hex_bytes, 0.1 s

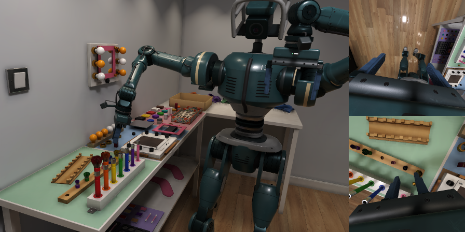R -241 427 1077, -24 97 -9, -27 2 96, 38. L 329 119 716, 0 100 0, -88 0 48, 110. Base. Camera 556, 1 27 96, 100 -5 0

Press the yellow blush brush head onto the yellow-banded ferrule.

7BB88C8A27EE7D6847A86800800800800800800000800800800
